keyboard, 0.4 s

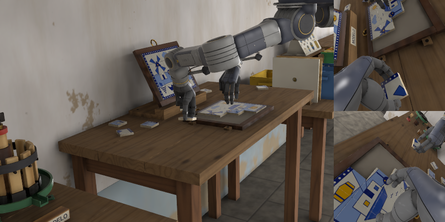R 264 460 1763, 1 100 2, -48 2 -88, 68, tips 15 5 125, 24 89 126, 6 89 125, -10 40 66, -21 39 59. L 56 454 1510, -7 97 -23, -30 -24 -92, 49, tips 15 -12 124, 24 -76 125, 7 -77 125, -10 -43 56, -22 -42 51. Base. Camera 522, -1 27 96, 100 5 0

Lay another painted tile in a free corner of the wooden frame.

R> d78 f1 w73 k1 q7 j1 L> d30 f1 w69 i2 q32 x15
